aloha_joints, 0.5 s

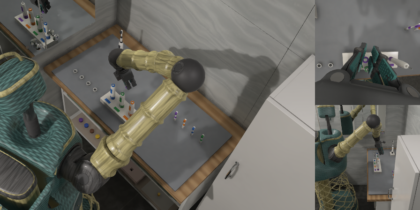R joints 140 22 43 125 102 58 -63, 618 -84 192, 26 -18 -95, -54 -84 2, 16. Torso joints 575. Base. Camera -406 -568 1688, 54 17 -82, 47 -88 13
[2.440, 0.389, 0.751, 2.189, 1.776, 1.015, -1.107, 0.14, 0.575, 0.000, 0.000, 0.000]

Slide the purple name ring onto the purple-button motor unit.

[2.638, 0.469, 0.590, 2.359, 1.799, 1.113, -0.740, 0.00, 0.576, 0.000, 0.000, 0.000]
